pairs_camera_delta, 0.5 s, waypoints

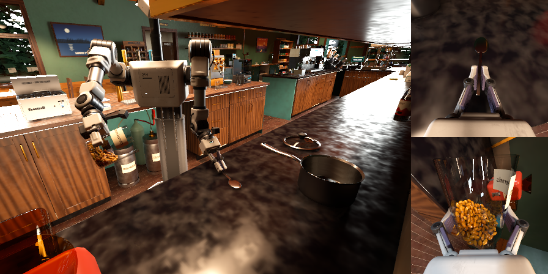R -294 48 571, 50 73 -47, 2 -56 -83, 88. L 63 123 773, 42 79 -45, -87 20 -45, 7. Camera 434, -2 -92 -39

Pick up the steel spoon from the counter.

R: position x=+0 y=-1 z=+0 grip=-10 | L: position x=+4 y=-62 z=-66 rotation rx=-19.5 ry=-21.6 rz=-6.8 grip=-7
